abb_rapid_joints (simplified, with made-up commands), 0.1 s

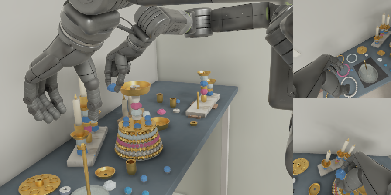R joints 82 12 -81 100 43 -102 115, 494 37 247, 14 23 -96, 87 -50 1, 17, tips 15 25 124, 15 68 125, 6 45 63, -10 43 56, -22 42 51. L joints 48 117 -42 120 113 -50 13, 328 435 336, 0 -20 -98, -100 0 0, 47, tips 15 -16 124, 21 -78 126, 4 -78 125, -12 -78 122, -27 -80 109. Torso joints 365. Base. Camera 13 841 518, 40 -86 -32, -91 -41 -5
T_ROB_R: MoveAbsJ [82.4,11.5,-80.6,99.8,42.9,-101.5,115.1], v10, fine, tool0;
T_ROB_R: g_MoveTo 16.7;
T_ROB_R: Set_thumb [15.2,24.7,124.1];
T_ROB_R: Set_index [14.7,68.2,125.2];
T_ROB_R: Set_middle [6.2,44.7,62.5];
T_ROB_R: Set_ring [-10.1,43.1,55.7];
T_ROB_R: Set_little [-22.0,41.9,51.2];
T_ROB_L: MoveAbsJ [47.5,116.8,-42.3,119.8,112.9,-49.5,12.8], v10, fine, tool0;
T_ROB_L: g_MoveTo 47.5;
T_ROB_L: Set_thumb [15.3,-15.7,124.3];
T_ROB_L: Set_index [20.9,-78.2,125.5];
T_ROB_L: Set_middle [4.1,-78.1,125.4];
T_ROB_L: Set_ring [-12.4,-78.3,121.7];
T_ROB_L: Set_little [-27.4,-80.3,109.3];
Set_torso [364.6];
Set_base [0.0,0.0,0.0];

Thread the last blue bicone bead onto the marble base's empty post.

T_ROB_R: MoveAbsJ [84.6,20.7,-78.9,108.0,47.3,-102.4,114.3], v400, fine, tool0;
T_ROB_R: g_MoveTo 1.5;
T_ROB_R: Set_thumb [16.2,37.9,120.9];
T_ROB_R: Set_index [16.9,54.8,121.7];
T_ROB_R: Set_middle [6.2,44.7,62.4];
T_ROB_R: Set_ring [-10.4,42.5,55.8];
T_ROB_R: Set_little [-21.3,41.0,51.9];
T_ROB_L: MoveAbsJ [47.5,116.8,-42.2,119.8,112.9,-49.5,12.9], v10, fine, tool0;
T_ROB_L: g_MoveTo 47.7;
T_ROB_L: Set_thumb [15.4,-15.5,124.3];
T_ROB_L: Set_index [20.9,-78.4,125.6];
T_ROB_L: Set_middle [4.1,-78.2,125.3];
T_ROB_L: Set_ring [-12.4,-78.1,121.7];
T_ROB_L: Set_little [-27.4,-80.1,109.3];
